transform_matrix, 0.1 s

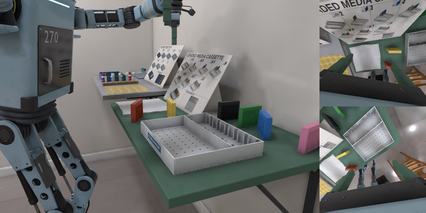R 505 -204 377, 0 0 -100, 0 -100 0, 110. L 532 229 320, 0 0 -100, 0 -100 0, 110. Base. Camera 513 -866 308, -5 96 -27, 100 4 -1
right matrix: 1.000 0.000 -0.001 0.505 0.000 -1.000 0.002 -0.204 -0.001 -0.002 -1.000 0.377; gripper: 0.110
left matrix: 1.000 0.000 0.001 0.532 0.000 -1.000 -0.002 0.229 0.001 0.002 -1.000 0.320; gripper: 0.110
base: 0.000 0.000 0.000

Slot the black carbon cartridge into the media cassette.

right matrix: 1.000 0.000 0.001 0.506 0.000 -1.000 0.002 -0.204 0.001 -0.002 -1.000 0.378
left matrix: 1.000 0.000 0.003 0.532 0.000 -1.000 -0.002 0.229 0.003 0.002 -1.000 0.321
base: 0.007 -0.008 0.024
